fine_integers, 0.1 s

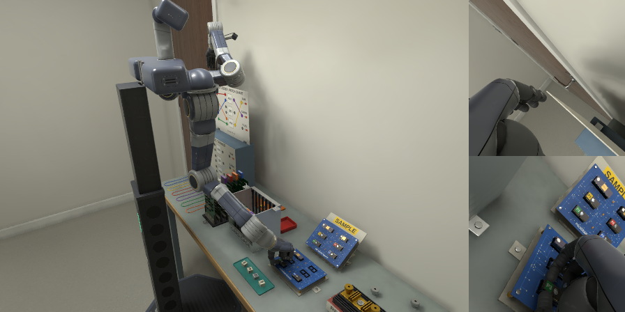R 265 -434 27, 3 -9 -100, 99 13 2, 4, tips 17 33 106, 18 60 107, 6 45 62, -10 42 56, -22 42 51. L 392 382 645, 0 0 -100, -25 -97 0, 96, tips 15 12 123, 21 -106 124, 4 -106 125, -13 -107 122, -28 -104 102. Base. Camera -238 -1166 846, 38 84 -39, 90 -43 -5
26463,-43400,2710,20206,22965,-732,442,1746,3329,10606,1811,6018,10737,639,4523,6236,-1001,4194,5622,-2190,4210,5066,39151,38179,64509,-31155,3953,16,9600,1509,1204,12307,2105,-10568,12423,399,-10621,12530,-1252,-10688,12155,-2811,-10439,10221,0,0,0

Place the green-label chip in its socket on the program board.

26482,-43428,2457,20213,22953,-718,13,1766,4030,10276,1899,5405,10444,642,4447,6285,-1056,4145,5688,-2154,4212,5051,39152,38201,64505,-31155,3953,17,9600,1508,1204,12307,2108,-10568,12423,401,-10622,12530,-1251,-10688,12155,-2813,-10438,10221,-18,16,0
